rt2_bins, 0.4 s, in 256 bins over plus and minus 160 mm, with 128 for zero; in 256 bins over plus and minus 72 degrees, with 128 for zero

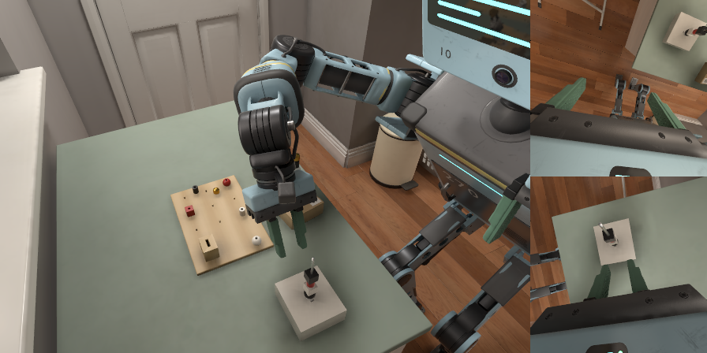R 574 -62 117, 2 42 -91, 100 -6 0, 31. L 420 206 278, 0 0 -100, 0 -100 0, 110. Base. Camera 778 251 617, -34 -66 -67, -88 48 -3

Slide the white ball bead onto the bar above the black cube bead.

0 137 70 106 128 128 127 183 128 128 128 128 128 128 0 128 128 128
